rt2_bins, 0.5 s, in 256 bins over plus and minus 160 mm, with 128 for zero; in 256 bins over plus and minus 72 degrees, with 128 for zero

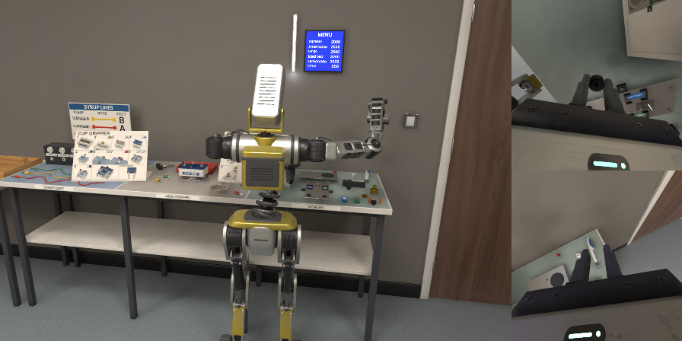R 553 -587 1184, 65 -24 -72, -34 -94 0, 24. L 362 -114 931, 1 0 -100, 80 -60 1, 25. Base. Camera -1668 -116 1591, 95 9 -29, 9 -100 1

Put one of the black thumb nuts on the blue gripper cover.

0 128 128 128 128 128 128 199 148 214 153 128 129 157 255 128 128 128
